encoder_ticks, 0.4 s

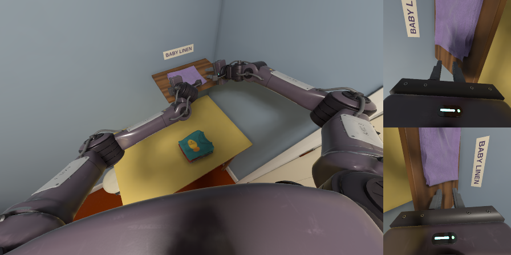R joints 72 50 -80 74 -21 1 -12, 761 -227 404, 77 43 -47, 41 23 88, 26. L joints 56 3 -77 72 43 -79 -45, 690 -16 398, 84 26 -47, -45 -14 -88, 26. Torso joints 943. Base. Camera 128 -15 841, 54 -10 -83, -18 -98 0
2864,2615,1136,2889,1807,2060,1909,26,2688,2084,1169,2862,2533,1146,1536,26,943,0,0,2048

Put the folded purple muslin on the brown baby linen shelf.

2862,2630,1139,2888,1805,2075,1904,26,2691,2111,1150,2902,2551,1125,1533,26,943,0,0,2048
